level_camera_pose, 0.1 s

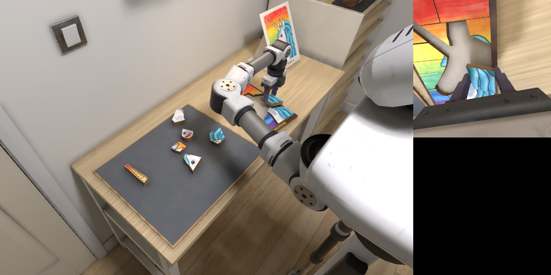R 277 787 950, 0 100 0, 69 1 72, 54. Base. Camera 842, 0 74 67, 100 0 0
R569697488500600500569501572054 B500500500

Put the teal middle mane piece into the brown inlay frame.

R569697488499600499569501572044
